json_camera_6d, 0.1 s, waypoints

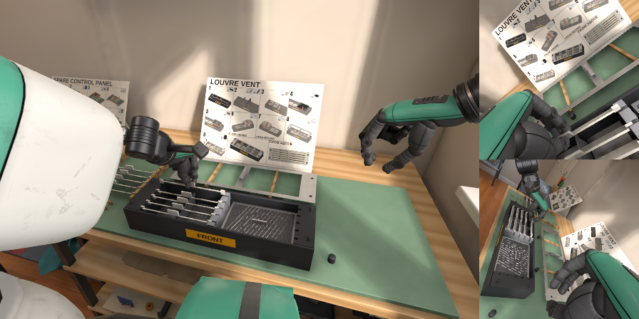R 244 3 440, -12 77 63, -74 -49 46, 15, tips 15 32 124, 23 61 125, 6 62 125, -10 41 66, -21 39 60. L -129 55 650, 3 79 61, -24 60 -77, 0, tips 15 -39 125, 24 -52 126, 6 -54 125, -10 -42 56, -22 -42 51. Base. Camera 499, -1 -85 -52
{"right": {"position": [0.244, 0.003, 0.440], "rotation": [-0.656, 0.411, -0.633, -0.745, -0.487, 0.456], "gripper": 0.015, "thumb": [0.015, 0.032, 0.124], "index": [0.023, 0.061, 0.125], "middle": [0.006, 0.062, 0.125], "ring": [-0.010, 0.041, 0.066], "little": [-0.021, 0.039, 0.060]}, "left": {"position": [-0.129, 0.055, 0.650], "rotation": [0.971, 0.122, -0.207, -0.238, 0.597, -0.766], "gripper": 0.000, "thumb": [0.015, -0.039, 0.125], "index": [0.024, -0.052, 0.126], "middle": [0.006, -0.054, 0.125], "ring": [-0.010, -0.042, 0.056], "little": [-0.022, -0.042, 0.051]}, "base": [0.000, 0.000, 0.000]}

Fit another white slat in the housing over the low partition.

{"right": {"position": [0.243, 0.003, 0.441], "rotation": [-0.660, 0.403, -0.634, -0.741, -0.492, 0.458], "gripper": 0.015, "thumb": [0.015, 0.031, 0.124], "index": [0.023, 0.061, 0.125], "middle": [0.006, 0.062, 0.125], "ring": [-0.010, 0.041, 0.065], "little": [-0.022, 0.039, 0.059]}, "left": {"position": [-0.129, 0.061, 0.654], "rotation": [0.971, 0.122, -0.207, -0.239, 0.597, -0.766], "gripper": 0.001, "thumb": [0.017, -0.054, 0.118], "index": [0.022, -0.045, 0.123], "middle": [0.005, -0.047, 0.122], "ring": [-0.011, -0.043, 0.056], "little": [-0.021, -0.041, 0.052]}, "base": [0.000, 0.000, -0.001]}
